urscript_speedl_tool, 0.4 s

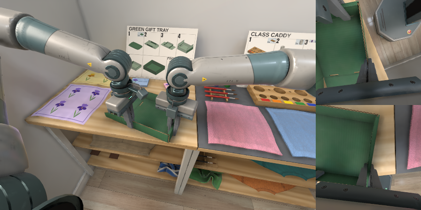R 59 436 325, 0 100 0, 90 0 -44, 9. L -110 427 353, 1 100 1, -43 2 -90, 2. Base. Head 20 42. Camera 450, 0 67 74, 100 0 0

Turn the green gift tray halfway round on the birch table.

speedl(in_tool([0.002, 0.001, -0.020, -0.01, 0.01, 0.00]), a=5) # right
rq_move(199) # right
speedl(in_tool([0.000, 0.000, 0.000, 0.00, 0.00, 0.00]), a=5) # left
rq_move(255) # left
set_base([0.000, 0.000, 0.000])
set_head([0.00, 0.00])
